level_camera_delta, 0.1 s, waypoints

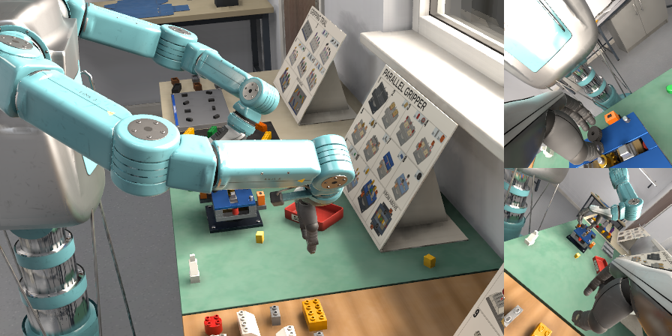R 60 640 1056, 0 100 0, -13 0 99, 18, tips 15 24 124, 15 70 126, 6 43 74. L -127 678 1383, -4 100 -1, 93 5 36, 29, tips 15 -25 124, 24 -69 126, 6 -69 125. Base. Camera 773, -3 42 91, 100 6 0

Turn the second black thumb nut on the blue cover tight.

R500500500500499500499t500500500i500500500m500500500 L499499500499427500499t500499500i501500500m500500500 B500500500
